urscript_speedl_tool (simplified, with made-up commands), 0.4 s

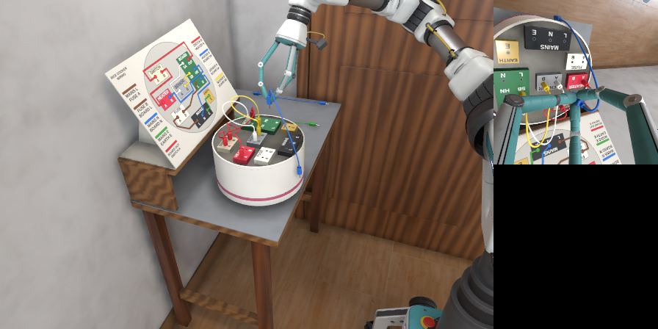R 34 512 952, -37 84 -40, -62 -54 -57, 5, tips 0 -6 197, 9 3 198, -11 5 198. Base. Camera 1553, -4 61 79, 100 7 0

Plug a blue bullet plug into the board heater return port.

speedl(in_tool([-0.138, -0.131, 0.045, 0.00, 0.00, 0.00]), a=5)
rq_move(251)
set_thumb([0.000, 0.000, 0.000])
set_index([0.000, 0.000, 0.000])
set_middle([0.000, 0.000, 0.000])
set_base([0.000, 0.000, 0.000])
